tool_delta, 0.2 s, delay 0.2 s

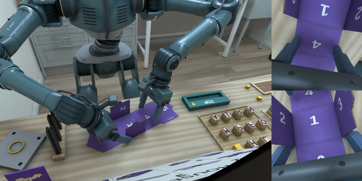R -43 499 404, 55 76 35, 54 0 -84, 104. L 56 487 466, -22 97 -13, -54 0 84, 70. Base. Camera 515, 2 64 77, 100 -2 0

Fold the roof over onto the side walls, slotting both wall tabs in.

R499500502500500500494 L415500474500477500494 B500500500
